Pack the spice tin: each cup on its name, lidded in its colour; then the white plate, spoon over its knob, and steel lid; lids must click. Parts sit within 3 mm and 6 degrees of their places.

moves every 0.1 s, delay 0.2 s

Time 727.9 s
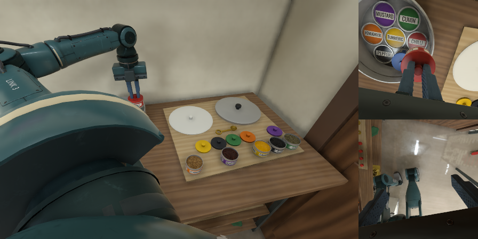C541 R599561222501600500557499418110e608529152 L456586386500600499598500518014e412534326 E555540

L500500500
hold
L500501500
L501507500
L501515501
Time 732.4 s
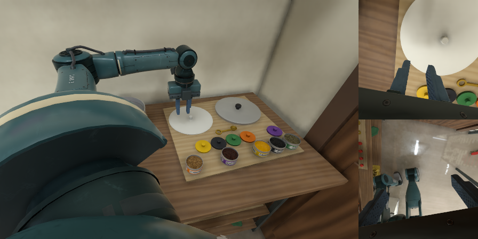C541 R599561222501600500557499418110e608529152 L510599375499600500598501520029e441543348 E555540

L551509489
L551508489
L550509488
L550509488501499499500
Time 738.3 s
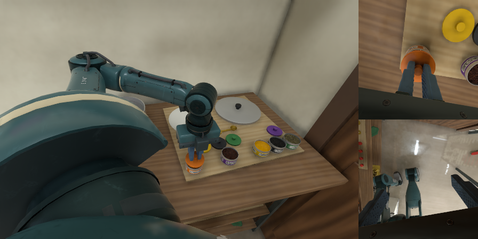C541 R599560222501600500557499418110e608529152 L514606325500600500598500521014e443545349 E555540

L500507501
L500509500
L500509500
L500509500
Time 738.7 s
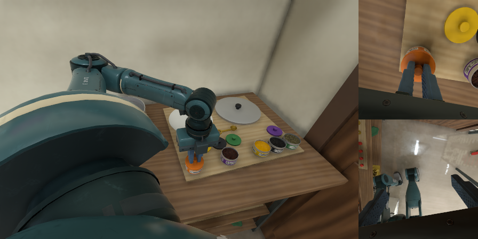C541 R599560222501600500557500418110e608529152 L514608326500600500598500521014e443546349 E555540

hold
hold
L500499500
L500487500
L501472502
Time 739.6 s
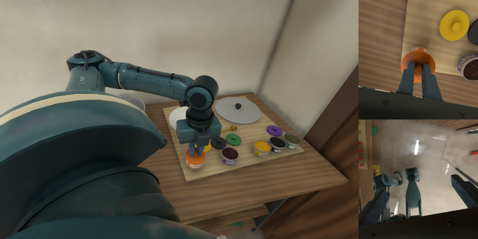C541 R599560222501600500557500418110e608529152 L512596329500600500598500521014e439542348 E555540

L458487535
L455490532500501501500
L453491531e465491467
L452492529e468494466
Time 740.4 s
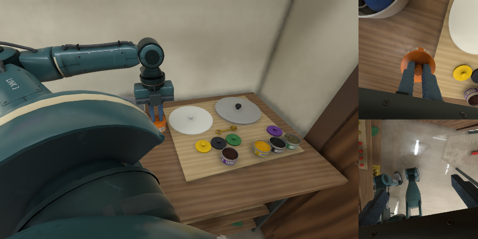C541 R599561222501600500557499418110e608530152 L475587357500600500598500520014e409534321 E555540

L450496525e489498480
L450496524e491499483
L449497524500500500500e493499486
L450498522e495499489
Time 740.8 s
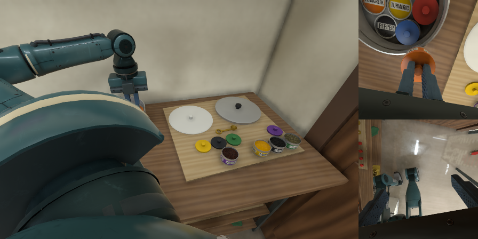C541 R599560222501600500557499418110e608529152 L454585367500600500598500519014e404532312 E555540

L452499521500501500500e497499493
L457501517e498499495
L463502513e499500498
L471503509e499501498
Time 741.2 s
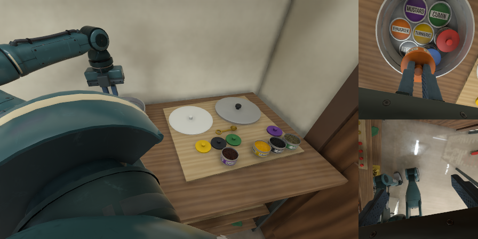C541 R599560222501600500557499418110e608529152 L433585376501600499598500519014e402532308 E555540

L479503506
L488502503
L496501501500500501500
L500500500
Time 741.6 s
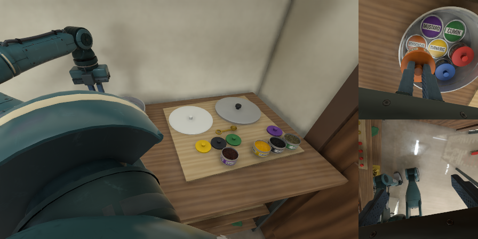C541 R599560222501600500557499418110e608529152 L424586379500600499598500519014e402532308 E555540

hold
hold
hold
L501507500
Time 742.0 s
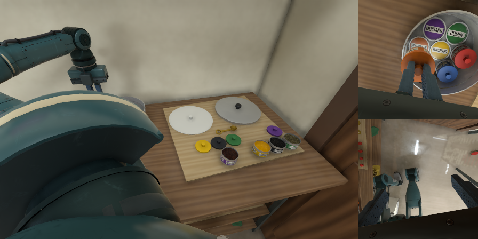C541 R599560222501600500557499418110e608529152 L424586379499600499598501519014e402532308 E555540

L501515500
L500525500
L500531499
L500533500
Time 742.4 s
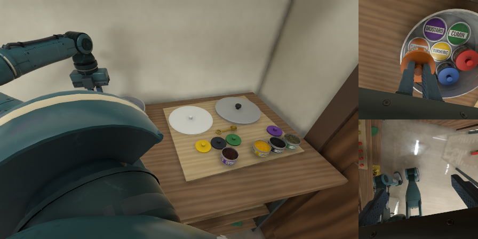C541 R599560222501600500557499418110e608529152 L424592379499600499598501519014e402533308 E555540

L500531500
L500526500
L500519500e500507501
L500511500
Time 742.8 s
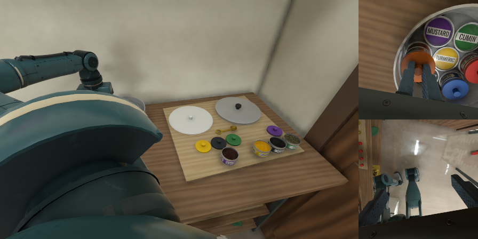C541 R599560222501600500557499418110e608529152 L424605379500600499598501519014e402535309 E555540

L500507500
L500505500
L500504500
L500503500
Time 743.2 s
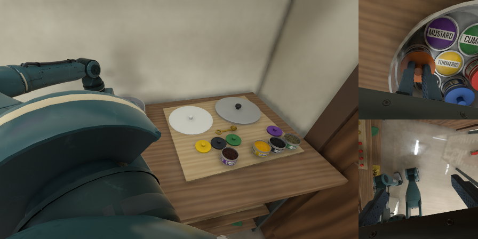C541 R599561222501600500557499418110e608529152 L424609379500600499598501519014e402537310 E555540

hold
hold
L500500501
hold
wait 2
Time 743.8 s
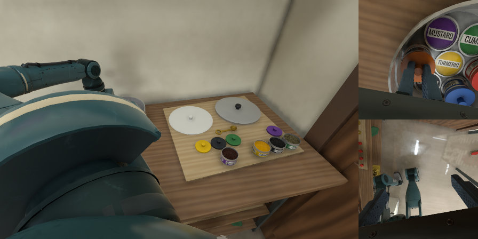C541 R599561222501600500557499418110e608529152 L424609379500600499598500519014e403537310 E555540

L500501500500500500515
hold
hold
hold
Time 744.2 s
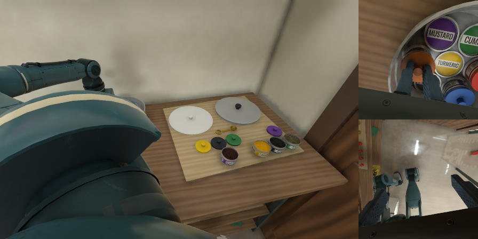C541 R599561222501600500557499418110e608529152 L424609379500600499598500519028e403537310 E555540

hold
L500494499
L500485499
L500473500
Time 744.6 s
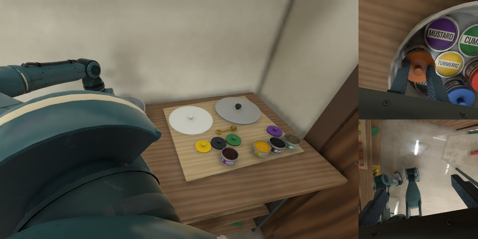C541 R599560222501600500557499418110e608529152 L424607379500600499598500519029e402536310 E555540

L501464500
L515468496
L536481490500499500500
L550493487e503501507
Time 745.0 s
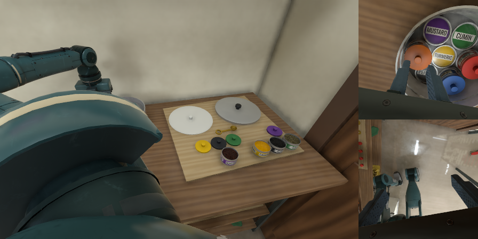C541 R599560222501600500557499418110e608529152 L428595378500600500598500519029e402533308 E555540

L554499486
L554502485
L555504485
L555506486
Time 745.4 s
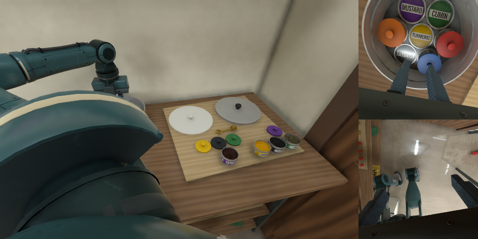C541 R599560222501600500557499418110e608529152 L451594372499600500598501520029e404533313 E555540

L554507486500499500500
L553507486
L554507485
L554508485500500499500
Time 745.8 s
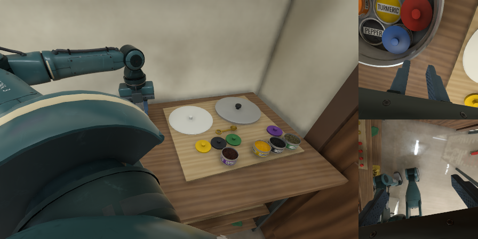C541 R599560222501600500557499418110e608529152 L474597365499600499598501520029e411534324 E555540

L554509485
L553509486
L553510486
L553511486501499499500
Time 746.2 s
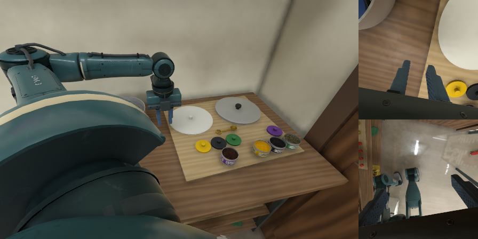C541 R599560222501600500557499418110e608529152 L497601359499600499598501521029e423538337 E555540

L553512486
L550513487e545510524
L545514488
L537513490
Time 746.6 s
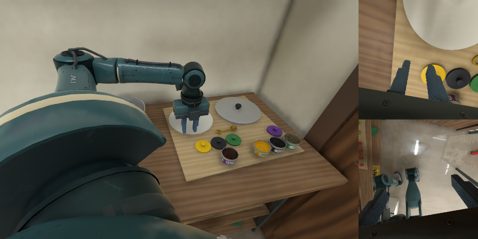C541 R599560222501600500557499418110e608529152 L518606353500600500598500522029e442543349 E555540

L529514491
L518509495
hold
hold
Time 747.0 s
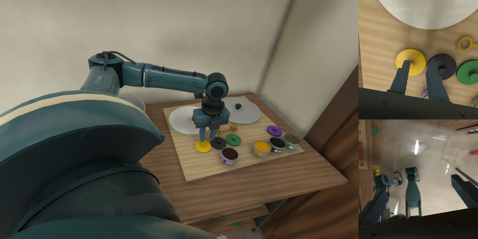C541 R599561222501600500557499418110e608529152 L529611350500600500598500522029e455546353 E555540

hold
hold
B502499500
B511496500
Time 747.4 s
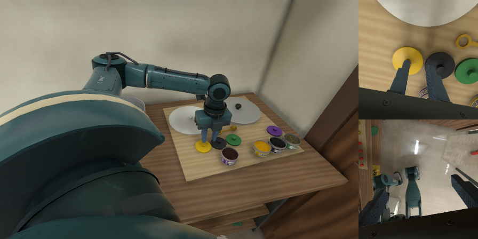C541 R599560222501600500557499418110e608529152 L529611350500600500598500522029e455546353 E555540

B526490500
B540485500
B547482500
B545483499
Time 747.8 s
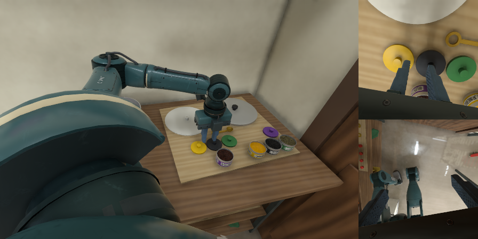C541 R599560222501600500557499418110e606529151 L529611350500600500598500521029e452546352 E555540

L500500500 B536486499
B521492500
hold
hold
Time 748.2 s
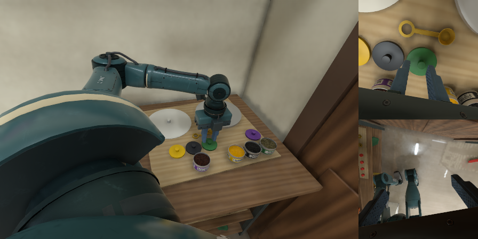C541 R599561222500600500557500418110e608529152 L529611350500600500598500522029e454546353 E555540

hold
hold
hold
hold
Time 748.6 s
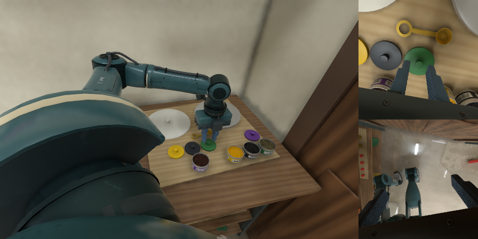C541 R599561222501600500557499418110e608529152 L529611350500600500598500521029e455546353 E555540

hold
L500507500
L500514501
L500515501
L500510500
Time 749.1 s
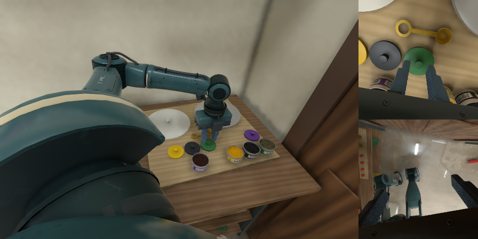C541 R599560222501600500557499418110e608529152 L529613350500600500598500522029e455547353 E555540

L500505500
hold
hold
hold
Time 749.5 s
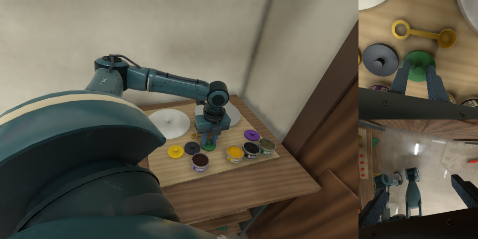C541 R599560222501600500557499418110e608529152 L529616350500600500598500521029e455548353 E555540

L500500500500500500471
hold
hold
hold
hold
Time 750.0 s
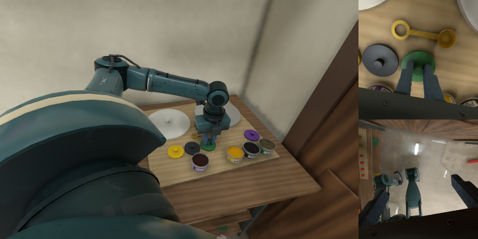C541 R599560222501600500557499418110e608529152 L529616350500600500598500521014e455548353 E555540

hold
L500499500
L500491500
L502482500
L510477500
L520477500
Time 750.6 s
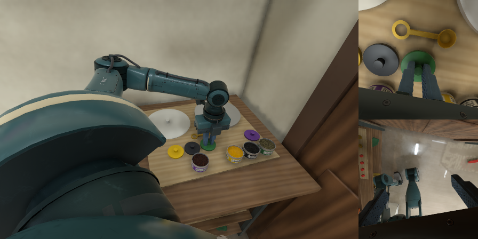C541 R599560222501600500557499418110e608529152 L529613350501600500598500521014e455547353 E555540

L532478499
L541481499
L545484499
L546487499501500500500e546495501
